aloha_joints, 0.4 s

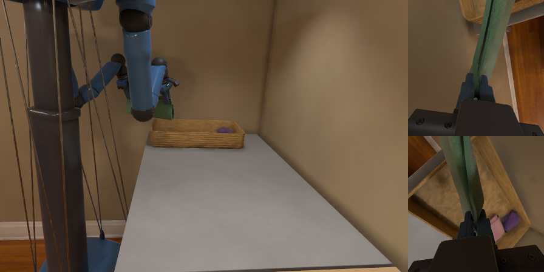R joints -14 7 125 -6 -106 -79, 513 -131 1037, 45 0 -89, 89 -1 45, 10. L joints -17 8 124 -8 -106 -77, 516 115 1039, 45 0 -89, -89 -1 -45, 11. Torso joints 742. Base. Camera -873 -837 1306, 91 31 -28, 34 -94 6
[-0.294, 0.147, 2.158, -0.139, -1.853, -1.337, 0.12, -0.247, 0.126, 2.180, -0.112, -1.847, -1.370, 0.11, 0.742, 0.000, 0.000, 0.000]

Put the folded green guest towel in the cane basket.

[-0.442, 0.309, 1.948, -0.244, -1.860, -1.114, 0.06, -0.044, 0.314, 1.936, 0.032, -1.800, -1.628, 0.06, 0.742, 0.000, 0.000, 0.000]
